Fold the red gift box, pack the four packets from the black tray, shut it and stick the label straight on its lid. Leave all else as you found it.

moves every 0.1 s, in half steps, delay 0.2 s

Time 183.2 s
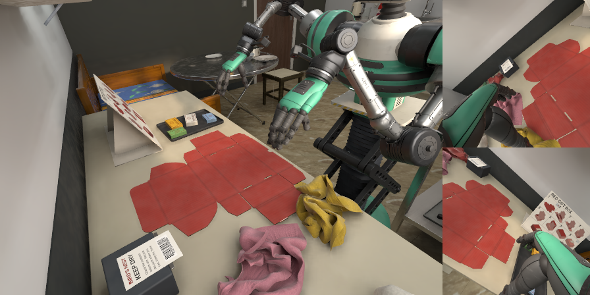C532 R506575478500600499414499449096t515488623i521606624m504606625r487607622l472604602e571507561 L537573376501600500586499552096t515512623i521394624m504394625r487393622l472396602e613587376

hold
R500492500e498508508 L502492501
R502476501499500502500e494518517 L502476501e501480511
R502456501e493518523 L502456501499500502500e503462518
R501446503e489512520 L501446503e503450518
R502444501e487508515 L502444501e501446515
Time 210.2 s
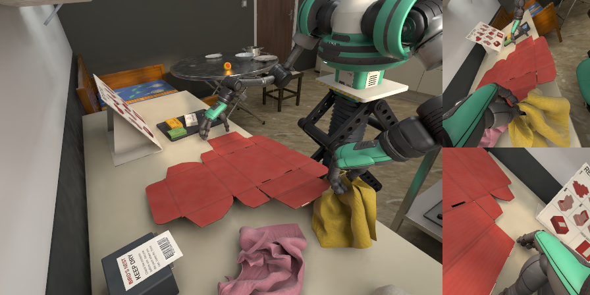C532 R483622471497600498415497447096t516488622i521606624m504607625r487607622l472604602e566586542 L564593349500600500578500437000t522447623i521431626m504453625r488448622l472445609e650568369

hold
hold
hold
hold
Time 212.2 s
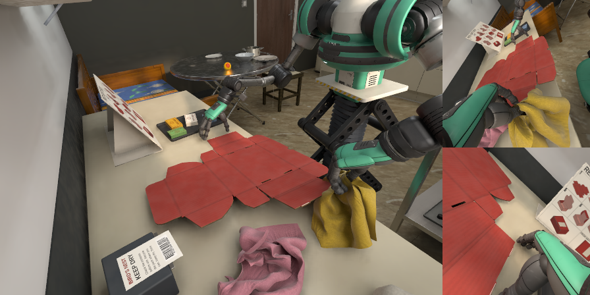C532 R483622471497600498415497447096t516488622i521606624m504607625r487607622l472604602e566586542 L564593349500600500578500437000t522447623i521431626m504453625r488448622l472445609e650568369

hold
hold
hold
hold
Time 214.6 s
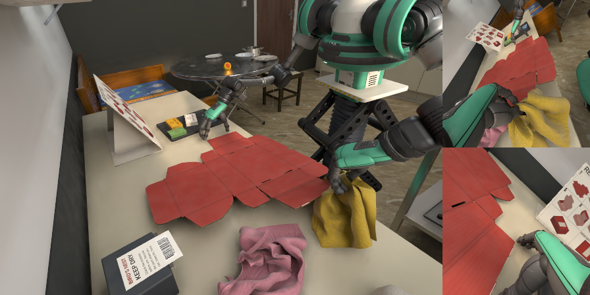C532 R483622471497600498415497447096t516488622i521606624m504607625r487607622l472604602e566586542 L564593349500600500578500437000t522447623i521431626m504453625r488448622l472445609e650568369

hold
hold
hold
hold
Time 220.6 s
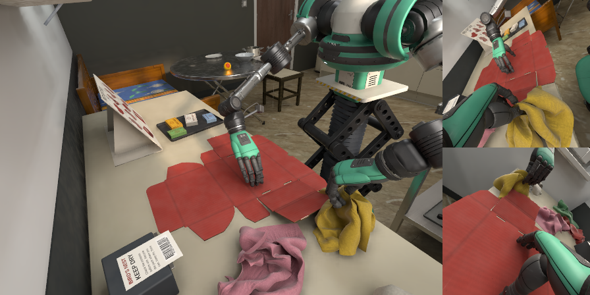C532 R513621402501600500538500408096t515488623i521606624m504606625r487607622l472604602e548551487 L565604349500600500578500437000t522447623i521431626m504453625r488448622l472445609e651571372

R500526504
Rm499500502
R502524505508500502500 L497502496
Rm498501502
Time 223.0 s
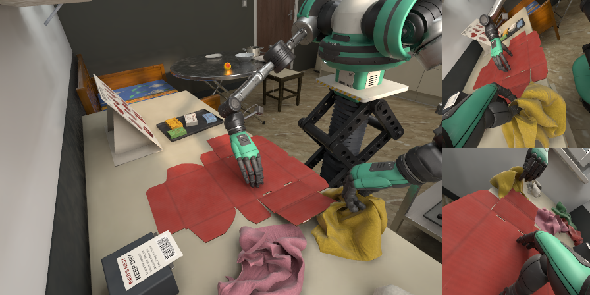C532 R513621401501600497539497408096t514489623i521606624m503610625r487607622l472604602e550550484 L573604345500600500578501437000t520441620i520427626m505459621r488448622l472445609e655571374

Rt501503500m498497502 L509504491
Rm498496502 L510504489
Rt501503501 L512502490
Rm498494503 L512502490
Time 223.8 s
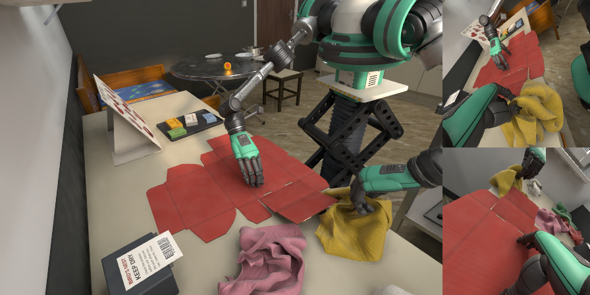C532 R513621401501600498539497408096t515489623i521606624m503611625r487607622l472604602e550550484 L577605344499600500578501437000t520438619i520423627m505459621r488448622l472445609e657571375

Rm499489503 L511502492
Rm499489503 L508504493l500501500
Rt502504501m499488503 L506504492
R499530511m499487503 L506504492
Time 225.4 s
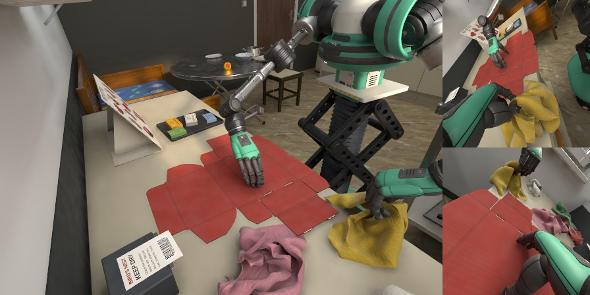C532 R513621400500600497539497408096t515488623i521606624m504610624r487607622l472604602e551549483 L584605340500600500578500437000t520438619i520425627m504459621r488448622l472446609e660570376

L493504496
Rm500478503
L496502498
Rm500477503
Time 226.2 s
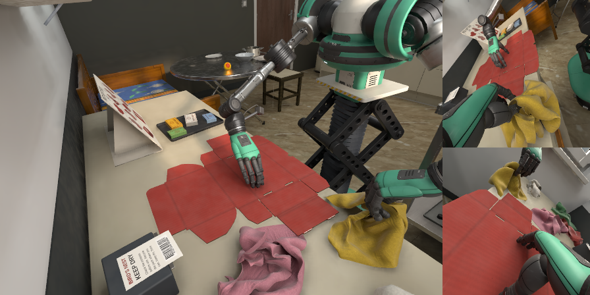C532 R513621400501600497539497408096t515488623i521606624m504609625r487607622l472604602e551549483 L583605340500600500578500437000t520438619i520425627m504459621r488448622l472446609e659570376

hold
Rm500474502
hold
Rm500474502
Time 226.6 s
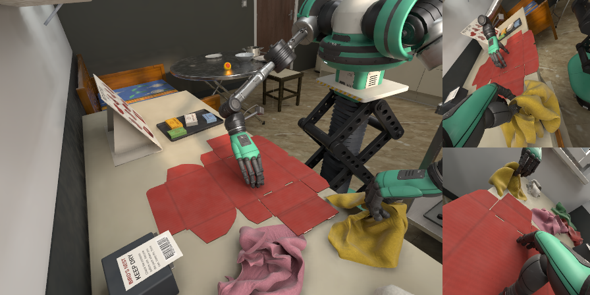C532 R513621400501600497539497408096t515488623i521606624m504609625r487607622l472604602e551549483 L583605340500600500578500437000t520438619i520425627m504459621r488448622l472446609e659570376

Rm500474502
Rm500473502e513494484
hold
hold
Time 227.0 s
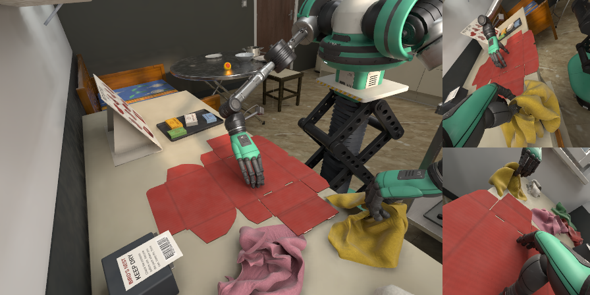C532 R513621400501600497539497408096t515488623i521606624m504608625r487607622l472604602e551549483 L583605340500600500578500437000t520438619i520425627m504459621r488448622l472446609e659570376

R498532517m500473502
Rm500473502
hold
R496532516m501472502
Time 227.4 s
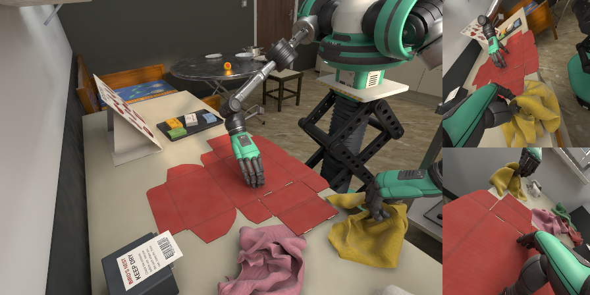C532 R513621400501600497539497408096t515488623i521606624m503608625r487607622l472604602e552548482 L583606340500600500578500437000t520438619i520425627m504459621r488448622l472446609e659570376

hold
hold
hold
Rm500471502
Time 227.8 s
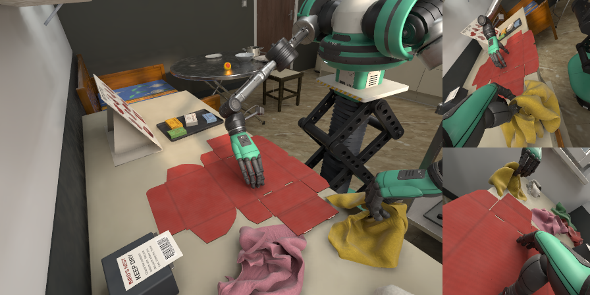C532 R513621400500600497539497408096t516488623i521606624m504608625r487607622l472604602e552548481 L583605340500600500578500437000t520438619i520425627m504459621r488448622l472446609e659570376

hold
Rt500504500
hold
Rt500505501m500471502
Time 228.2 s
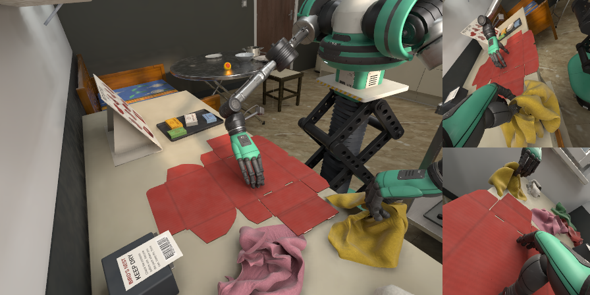C532 R513621400500600496539497408096t516488623i521606624m504607625r487607622l472604602e552548481 L583605340500600500578500437000t520438619i520425627m504459621r488448622l472446609e659570376

Rt500506502
Rm500471502
Rt500507502
hold
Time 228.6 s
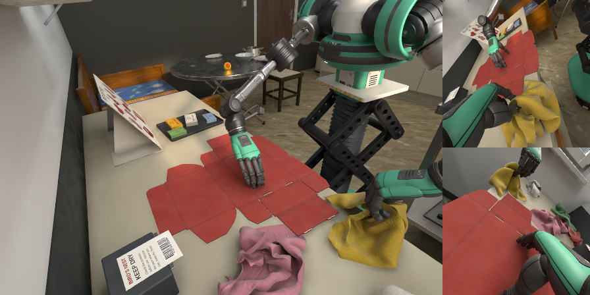C532 R514621399501600496539496408096t515486622i521606624m504606625r487607622l472604602e552548481 L583605340500600500578500437000t520438619i520425627m504459621r488448622l472446609e659570376

Rt500506501
hold
hold
R494524517e495510509 L495488497
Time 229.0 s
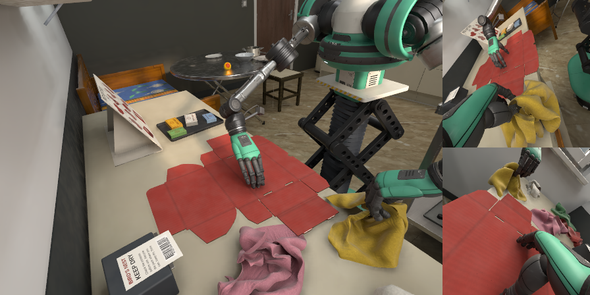C532 R514621399501600496539496408096t515487622i521606624m504606625r487607622l472604602e552548481 L583605340500600500578500437000t520438619i520425627m504459621r488448622l472446609e659570376

R494518520t499505501e483522529 L495476497
R488518537511500501500m501474502e471528553 L495468497
R483520554511498501500t500500501m501482501e469522561 L494468499
R481522564t500497500m501488501e467516560 L494468499
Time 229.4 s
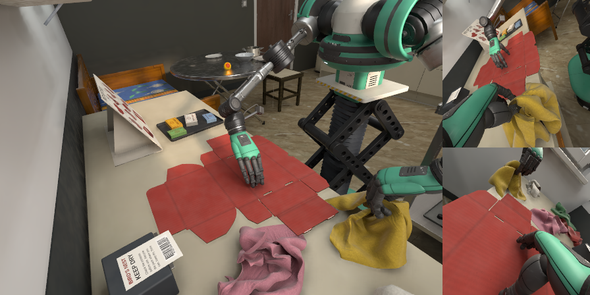C532 R513621400501600497539497408094t515491623i521606624m504594626r487607622l472604602e550550484 L583602340500600500578500437000t520438619i520425627m504459621r488448622l472446609e659570375

R481522564509498500500t500496500m500492501e473508553 L492468498
R483522563509496500500m500496502e477508549 L487470498
R486522562509496500500m501497502e482510549 L483474498
R499522560509496500500m501495501e483514554 L479478498
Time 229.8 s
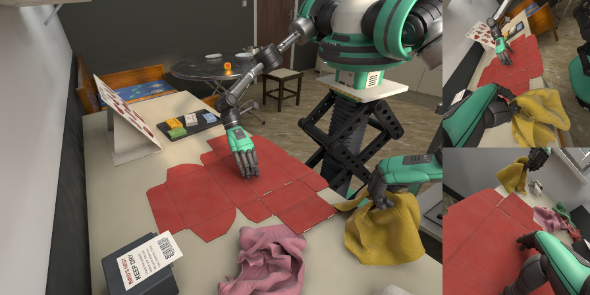C532 R510620410501600497540497409096t515488623i521606624m504595627r487607622l472604602e542554498 L582595339500600500578500437000t520438619i520425627m504459621r488448622l472446609e658568373

R513520558509496500500m502492501 L476480499
R526520554511496501500m503491501 L471482499
R534518549511496501500m503492501 L471484496
R540518545509494500500m504492501 L471488496
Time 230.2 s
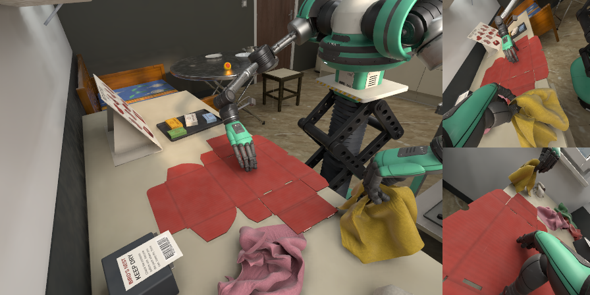C532 R510621419501600497542497409096t515488623i521606624m502603626r487607622l472604602e538556511 L578591339500600501577500437000t520438619i520425627m504459621r488448622l472446609e656566370

R543518544m504493501 L470490498
R542518542509494500500 L470490498
R539516538m504495502 L471488499
R525516526m505495502 L483492498
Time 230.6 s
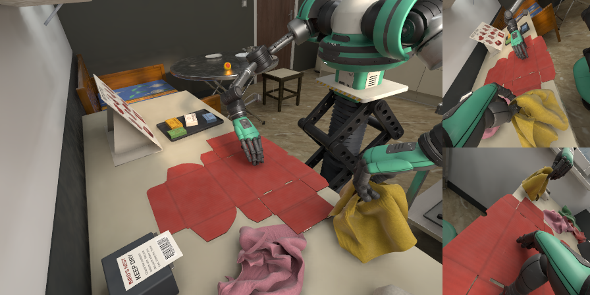C532 R517621428500600497544497410096t515488623i521606624m502603625r487607622l472604602e537559523 L571588338500600501577500437000t520438619i520425627m504459621r488448622l472446609e652564367

R512516515m505496502 L494498499
hold
Rm504496501
hold
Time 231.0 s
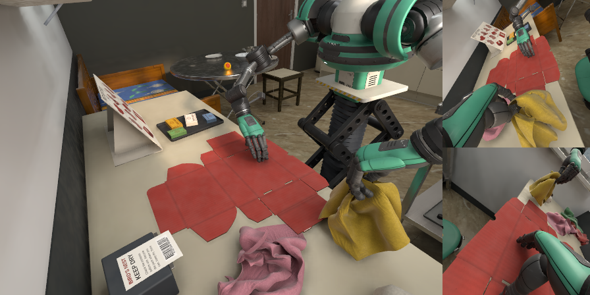C532 R521621432500600497545498411096t515488623i521606624m504604626r487607622l472604602e537560529 L568587338500600500578500437000t520438619i520425627m504459621r488448622l472446609e650562365

hold
Rm504497502
L501498503
hold
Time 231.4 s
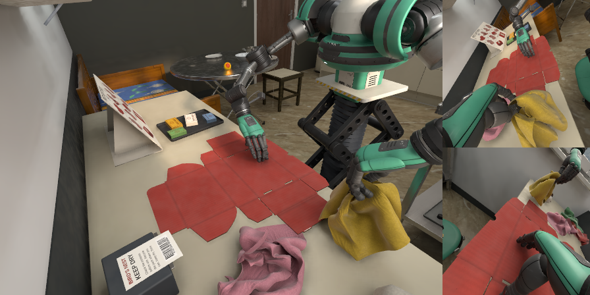C532 R521621432500600498545498411096t515488623i521606624m504605625r487607622l472604602e537560529 L568587338500600500578500437000t520438619i520425627m504459621r488448622l472446609e650562365

Rm503498501 L502500501
hold
hold
Rm503498501
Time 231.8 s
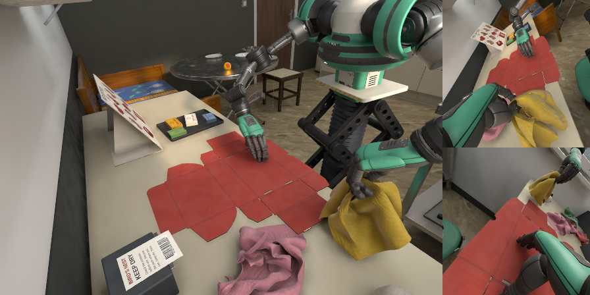C532 R521621432500600498545498411096t515488623i521606624m504605625r487607622l472604602e537560529 L568587339500600500578500437000t520438619i520425627m504459621r488448622l472446609e650562365

Rm503499501
hold
hold
Rm503499502
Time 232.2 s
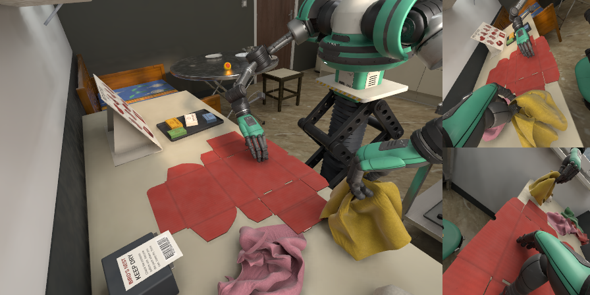C532 R521621432500600498545498411096t515488623i521606624m504605625r487607622l472604602e537560529 L569587339500600500578500437000t520438619i520425627m504459621r488448622l472446609e650562365

hold
Rm503500502
Rm503500501
Rt500506502i500498501m502499501r500498500l500499501
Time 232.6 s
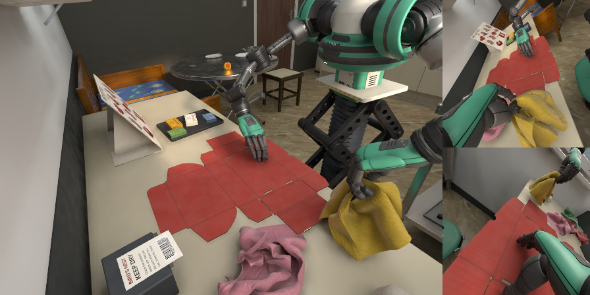C532 R521621432500600498545498411096t515488623i521606624m504605626r487607622l472604602e537560529 L569587339500600500578500437000t520438619i520425627m504459621r488448622l472446609e650562365

R503494504507508499500t500510502i500493502m500493500r500493500l500495503 L498492499
R498468504507522499500t500508501i500489501m500489500r500489500l500492504e487476516 L499484502
R487462500504538500500i500494500r500495500l500497502 L499478502
R482478500500552500500t500502499i500498499m500497499r500496500l500498501 L498478504
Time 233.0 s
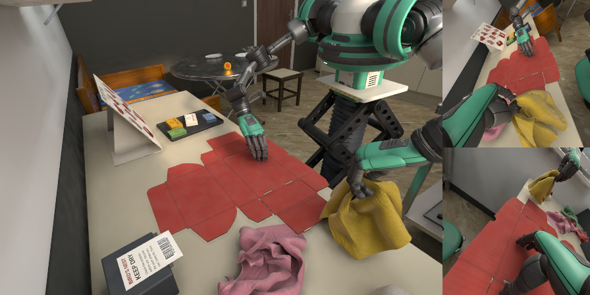C532 R521620432501600499543498410096t515493624i521603625m505604626r488603622l472603603e537560530 L568586339500600501578500437000t520438619i520425627m504459621r488448622l472446609e650562365

R481498502500558500500t500508501i500497501m500499500l500498501 L498480504
R481502502498560499500t500501500i500499500 L498478504
R481500502498562499500 L499478502
R481502502498562499500 L499480502
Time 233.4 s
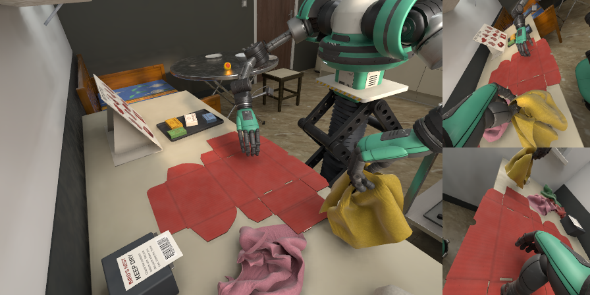C532 R518616433501600500510500401081t515500624i521595626m504595625r488596622l472597606e536557536 L568582339500600501578500437000t520438619i520425627m504459621r488448622l472446609e649561364

R482502500498562499500 L499486502
R481502502498562499500
R479500501497562501500
R479500501497560501500
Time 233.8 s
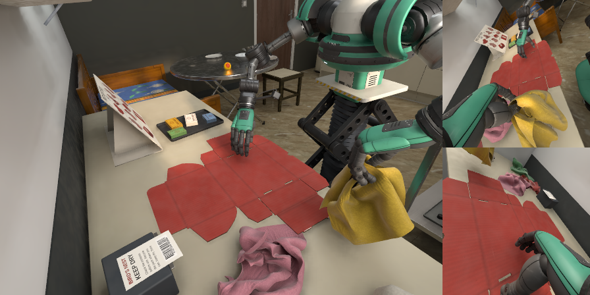C532 R514616433502600498461499408081t515499624i521595625m504595626r488596622l472596607e537559539 L568578340500600500578500437000t520438619i520425627m504459621r488448622l472446609e649560363

R482500500498556499500e511520483
R484504501498552499500e509516478
R488516501500538500500
R496530500500522500500
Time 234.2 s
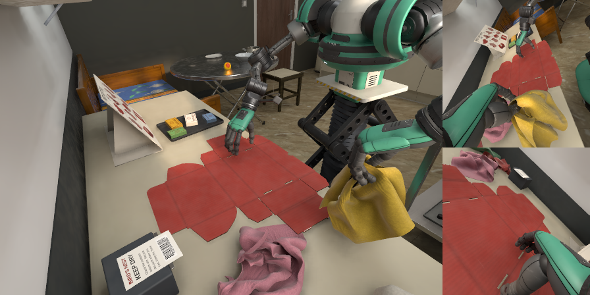C532 R509616433501600496427498431081t515499624i521595625m504595626r488595622l472596607e540564537 L568578340500600500578500437000t520438619i520425627m504459621r488448622l472446609e649560363

R499528502500510500500
hold
hold
hold
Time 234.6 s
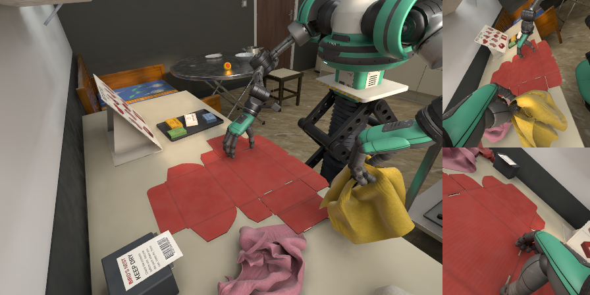C532 R508621433500600495418498443082t514498624i521595625m504595626r488595622l472596607e542567534 L568578339500600500578500437000t520438619i520425627m504459621r488448622l472446609e649560363

hold
R500506500t501501500
hold
hold
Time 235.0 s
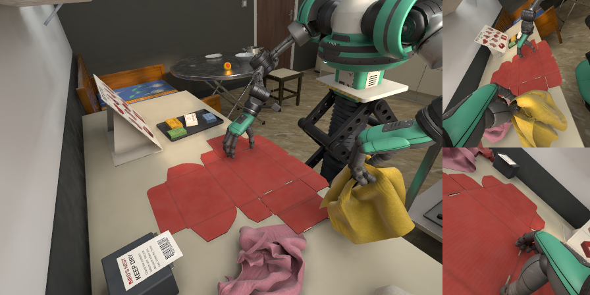C532 R508621433501600495418498443082t514498624i521595625m504595626r488595622l472596607e542567534 L568578340500600501578500437000t520438619i520425627m504459621r488448622l472446609e649560363

R501508503
hold
Rt502502501
R498508508m499501499
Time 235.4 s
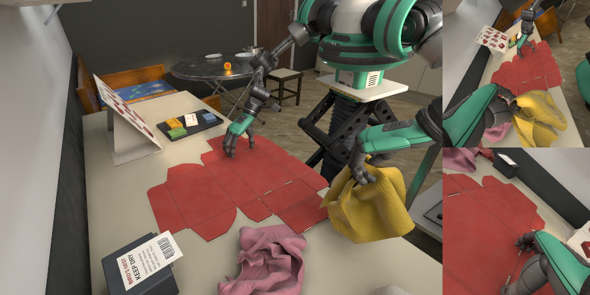C532 R508621433501600495418498443082t514498624i521595625m504595626r488595622l472596607e542567534 L568578340500600500578500437000t520438619i520425627m504459621r488448622l472446609e649560363

R495508513t502503501
R494508517
R492508520t498502500
R485508530m501499501
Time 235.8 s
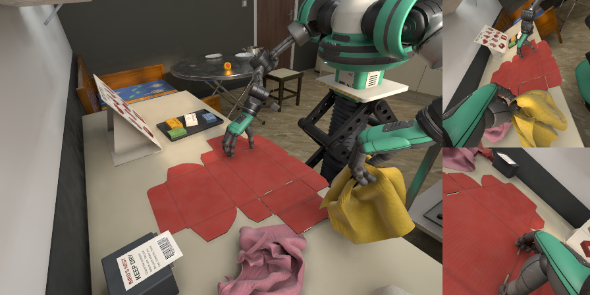C532 R508621434501600495418498443081t519499625i521595625m504595625r488595622l472596607e542567534 L568578339500600501578500437000t520438619i520425627m504459621r488448622l472446609e649560363

R478508538500496500500t495501500
R475508544t494501500
R476508546501496503500
R479508545499496502500t495502500m499500500
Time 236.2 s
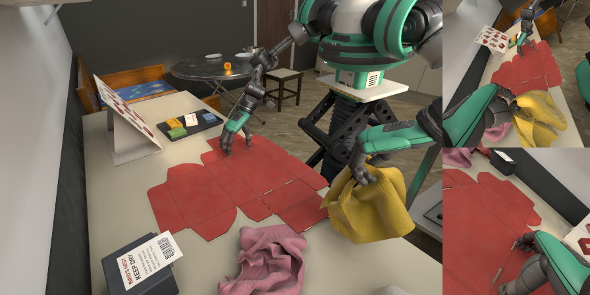C532 R504621440501600495418498442081t518499625i521595625m505595625r488595622l472596607e542566539 L568578339500600501578500437000t520438619i520425627m504459621r488448622l472446609e649560363

R483508545500494500500
R494508546t494502500
R509508545501496503500
R525508540499496502500
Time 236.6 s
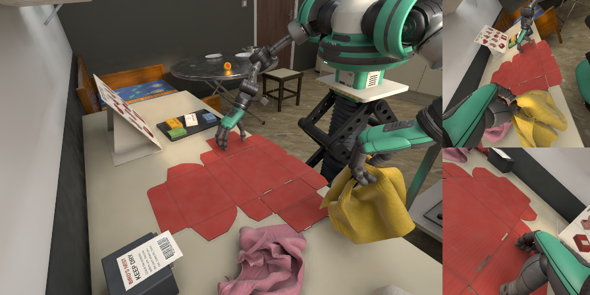C532 R501621448501600495420498440080t516500625i521595625m504595625r488595622l472596607e542564546 L568578339500600501578500437000t520438619i520425627m504459621r488448622l472446609e649560363

R534508535500496500500t497499499
R537508533
R535508532500496500500t499496499
R537508533t500496500
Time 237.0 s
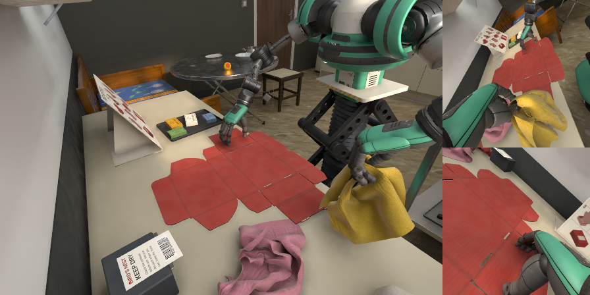C532 R506620455501600495421498439078t512502624i521595625m504595625r488595622l472596607e545564554 L568578340500600501578500437000t520438619i520425627m504459621r488448622l472446609e649560363

R538508531500496500500t501496500
R536508530t501496500
R532508525t502496500
R519508516
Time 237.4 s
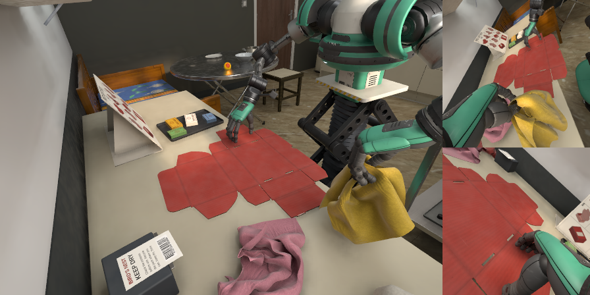C532 R513621461501600495422498437080t512500624i521595625m504595625r488595622l472596607e548563561 L568578340500600501578500437000t520438619i520425627m504459621r488448622l472446609e649560363

Rt502497500
hold
Rt502498499
R502496505t502492499i500505500m501506500r500505500l500504498 L498506499
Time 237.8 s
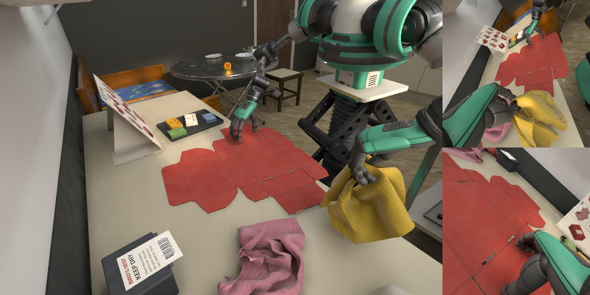C532 R515621463501600495422498437081t514498625i521595625m504595625r488595622l472596607e550563565 L568578339500600501578500437000t520438619i520425627m504459621r488448622l472446609e649560363

R498470508t502486497i500507500m501513499r500508500l500508496 L496524498
R482452513504502497500t501489498i500506500m500513500r500507500l500508496 L493538496
R462462526508504493500t500497499i500505499m500506500r500506500 L493546496
R446482535512508490500m499500500r500504500 L491546495
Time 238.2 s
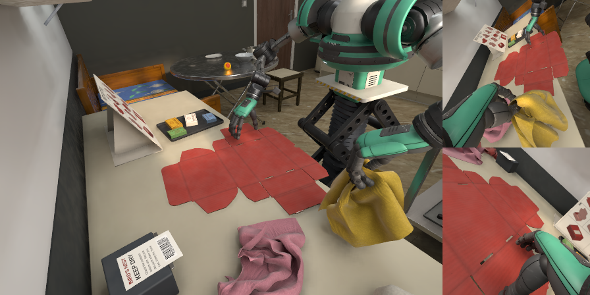C532 R515617465501600496422498437096t516488623i521602625m504604625r488602622l472602604e550562566 L567581339500600501577500437000t520438619i520425627m504459621r488448622l472446609e649560363

R441492541513508488500t499502501i500502499m500498500 L492546498
R441494541513508488500 L491546500
R447494538512508490500 L490546502
R454500533511508492500 L488544505
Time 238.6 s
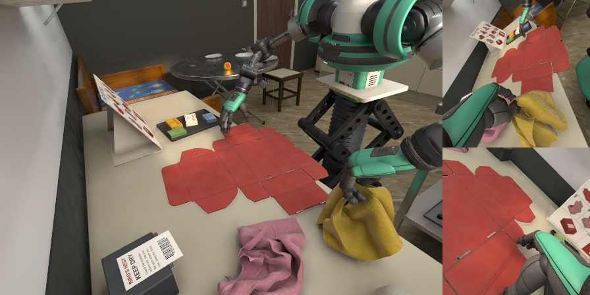C532 R504613472509600503419509441096t515487623i521603625m504607625r487607622l472604602e547557566 L565591339500600501577500437000t520438619i520425627m504459621r488448622l472446609e648562365

R465510525507506495500 L488542510
R476520517505504496500 L487542512
R489524508e496500495 L486542513
R499522502 L486542513e497508505
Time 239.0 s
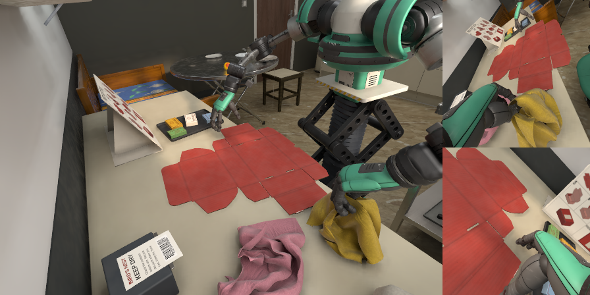C532 R496614479514599509417517446096t515488623i521602625m504606625r487607622l472604602e545555565 L563601340500600501578500437000t520438619i520425627m504459621r488448622l472446609e647565366

L486544513
R501504498 L489542512
L491542513
L495532511
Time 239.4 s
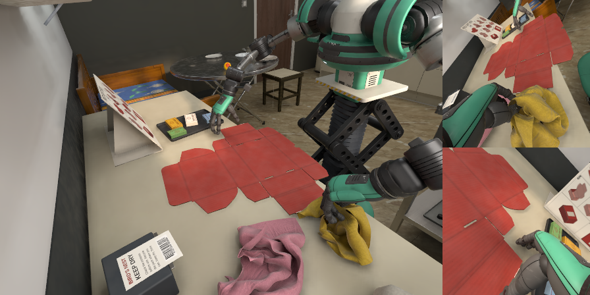C532 R495617479515598509417518447096t515488623i521602625m504606625r487607622l472604602e544555564 L560610343500600501577500437000t520438619i520425627m504459621r488448622l472446609e647567368

L497518505
hold
hold
hold
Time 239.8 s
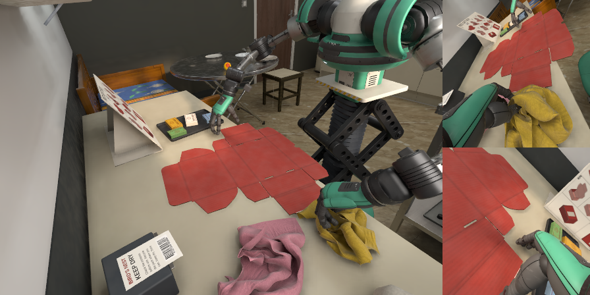C532 R495618479515598509417518447096t515488623i521602625m504606625r487607622l472604602e544555564 L559615344500600501577500437000t520438619i520425627m504459621r488448622l472446609e646569369

Lt498486491i500524493m501500500r500499500l500499500
Lt497503500i500518496m500490503r500493500l499493500
Lt495522504i500509498m499480504r500490500l500488500
Lt494532505i500504499m499475504r500487500l500485500
